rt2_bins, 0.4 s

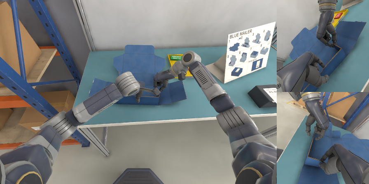R 548 -113 961, -20 6 -98, 30 95 0, 0, tips 15 42 123, 17 52 125, 7 45 63, -10 43 56, -22 41 51. L 491 -4 974, -5 2 -100, -96 27 5, 16, tips 15 -25 124, 15 -68 126, 6 -44 75, -10 -40 66, -22 -39 60. Base. Head 0 52. Camera 109 0 1508, 62 0 -79, 0 -100 0

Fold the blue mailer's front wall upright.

0 128 128 128 128 128 128 255 128 128 128 128 128 128 128 128 128 128 128 128 128 128 128 128 128 127 128 128 128 232 128 123 128 128 133 128 128 128 128 128 128 128 128 128 128 128 128 128 128 128
